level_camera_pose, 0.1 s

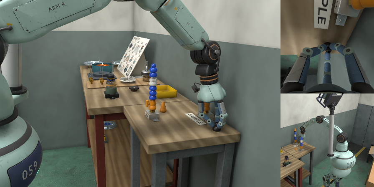R 269 334 784, 22 98 -2, 97 -22 -9, 14, tips 0 -11 148, 13 8 148, -16 10 147. Base. Camera 1162, 0 28 96, 100 -1 0
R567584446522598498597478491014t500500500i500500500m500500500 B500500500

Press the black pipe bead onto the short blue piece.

R567584446522598498597478491000t500516490i480487485m520487486
